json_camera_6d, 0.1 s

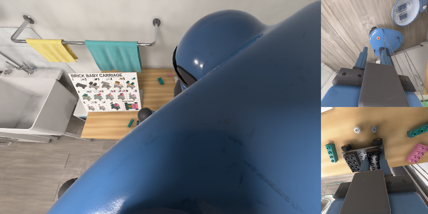R -79 133 786, 0 41 91, 100 4 -1, 31. L -328 398 627, 0 41 91, 60 -73 33, 40. Base. Head -53 66. Camera 826, 0 -41 -91
{"right": {"position": [-0.079, 0.133, 0.786], "rotation": [0.043, -0.912, 0.408, 0.999, 0.041, -0.014], "gripper": 0.031}, "left": {"position": [-0.328, 0.398, 0.627], "rotation": [-0.803, -0.544, 0.243, 0.596, -0.733, 0.328], "gripper": 0.040}, "base": [0.000, 0.000, 0.000], "head": [-0.930, 1.150]}

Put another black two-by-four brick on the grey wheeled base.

{"right": {"position": [-0.078, 0.137, 0.795], "rotation": [0.043, -0.912, 0.409, 0.999, 0.040, -0.016], "gripper": 0.000}, "left": {"position": [-0.328, 0.397, 0.627], "rotation": [-0.803, -0.544, 0.243, 0.596, -0.733, 0.329], "gripper": 0.040}, "base": [0.000, 0.000, 0.000], "head": [-0.930, 1.150]}
